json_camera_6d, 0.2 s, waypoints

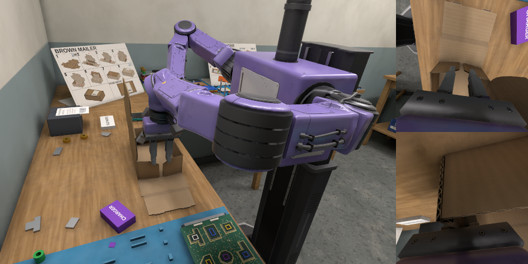R -213 24 872, -60 78 18, 35 45 -82, 14. L -107 75 681, -9 89 44, -93 8 -35, 32. Base. Camera 455, 6 -89 -45
{"right": {"position": [-0.213, 0.024, 0.872], "rotation": [0.718, 0.435, 0.543, 0.346, 0.453, -0.821], "gripper": 0.014}, "left": {"position": [-0.107, 0.075, 0.681], "rotation": [0.345, 0.445, -0.826, -0.934, 0.079, -0.348], "gripper": 0.032}, "base": [0.000, 0.000, 0.000]}

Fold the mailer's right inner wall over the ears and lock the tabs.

{"right": {"position": [-0.214, 0.035, 0.875], "rotation": [0.714, 0.442, 0.543, 0.336, 0.464, -0.820], "gripper": 0.011}, "left": {"position": [-0.107, 0.084, 0.684], "rotation": [0.350, 0.447, -0.823, -0.934, 0.095, -0.345], "gripper": 0.034}, "base": [0.000, 0.000, 0.000]}
